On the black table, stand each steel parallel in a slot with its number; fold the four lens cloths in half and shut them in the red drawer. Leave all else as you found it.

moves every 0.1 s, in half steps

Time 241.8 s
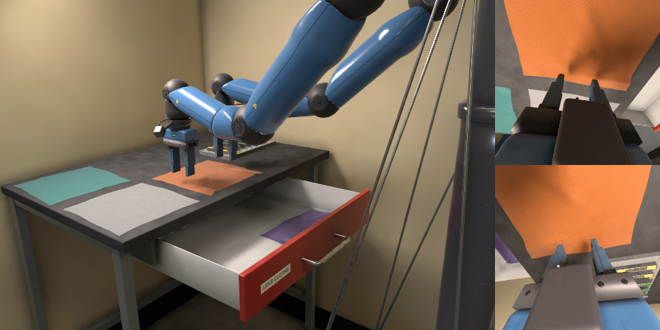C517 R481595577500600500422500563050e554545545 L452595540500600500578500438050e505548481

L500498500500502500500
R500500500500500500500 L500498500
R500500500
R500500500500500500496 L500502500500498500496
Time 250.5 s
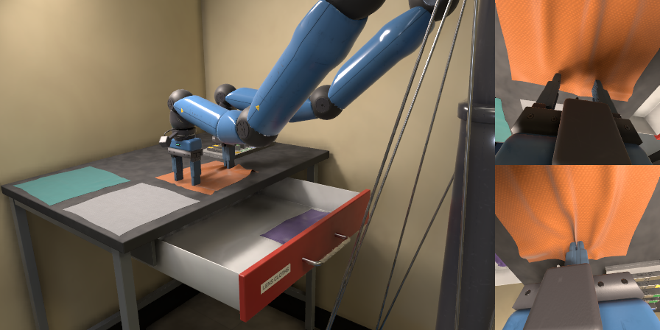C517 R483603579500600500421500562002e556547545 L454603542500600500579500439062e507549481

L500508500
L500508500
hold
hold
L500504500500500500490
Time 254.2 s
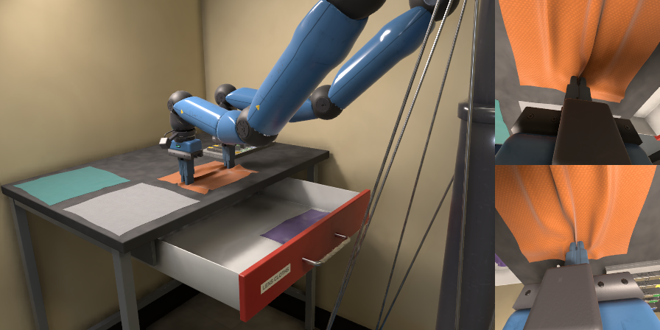C517 R484603579500600500421500562002e556547545 L455603541500600500579500439005e507549481

hold
hold
L500504500500500500495
hold
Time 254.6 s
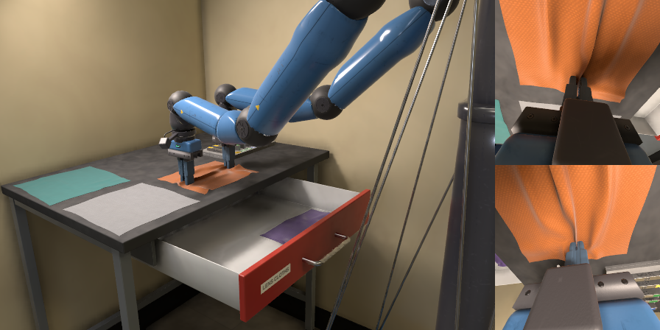C517 R483603579500600500421500562002e556547545 L454603541500600500579500439008e506549481

hold
hold
hold
hold
R500492500 L500494500502500502500
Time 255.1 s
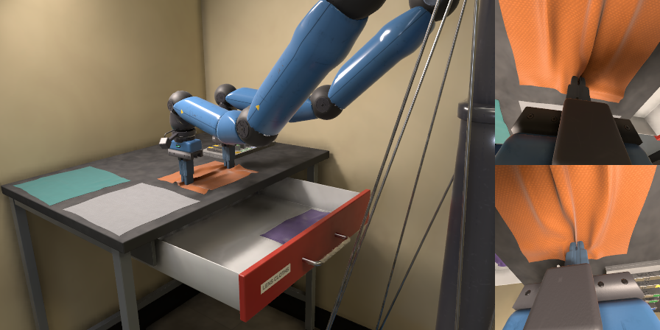C517 R484603579500600500421500562002e556547545 L454603541500600500579500439002e506549481

R500482500502500502500 L500484500
R500472500503500505500 L500472500504500503500
R500466500503500505500 L500464500503500505500
R500464500503500505500 L500464498503500505500
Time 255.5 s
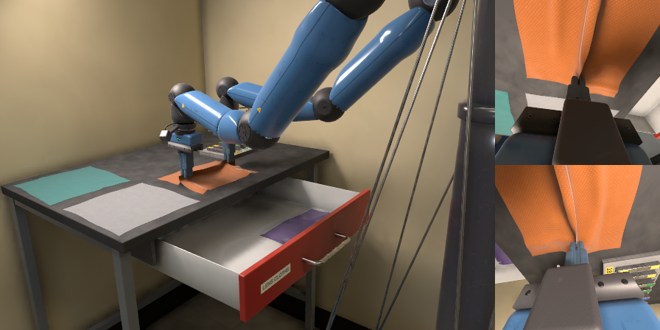C517 R483597579497600502421496562002e557548545 L454597541497600503579504439002e508550480

R500464500505500505500 L500466500503500505500
R500466500505500505500 L500466500503500505500
R500466500503500505500 L500466498503500505500
R502466498504500503500 L503466496503500505500
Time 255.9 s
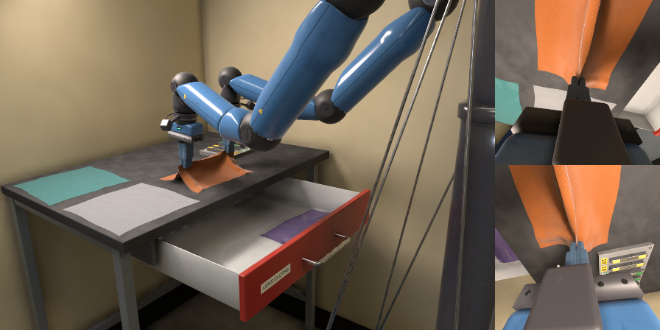C517 R483589579493600506422491562002e559549544 L454589541493600505579509439002e509551479

R502468498505500505500 L502466498505500505500
R502470498507500507500 L502468498507500507500
R502470498506500509500 L502470498506500509500
R502470498508500510500 L502472498508500510500
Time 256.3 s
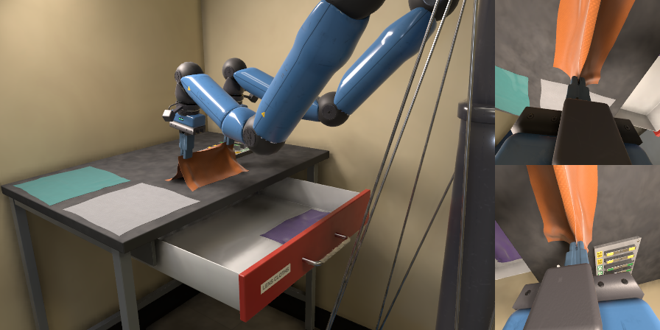C517 R484582578487599511422483561002e560551542 L455582541487599510578517440002e510553478

R504472499508500510500 L502472498508500510500
R503472496508500510500 L502472498508500512500
R503472496508500512500 L503472496508500512500
R507476497508500512500 L507474497508500510500
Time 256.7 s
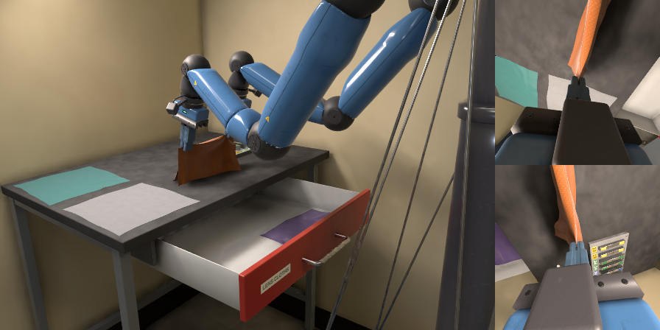C517 R485576578479596517424473559002e563554540 L455576540479596517576527441002e513555476

R511478496508500510500 L511478498508500510500
R520482494507500507500 L520482494506500509500
R528484491505500505500 L528484491505500507500
R539492489503500505500 L539492489
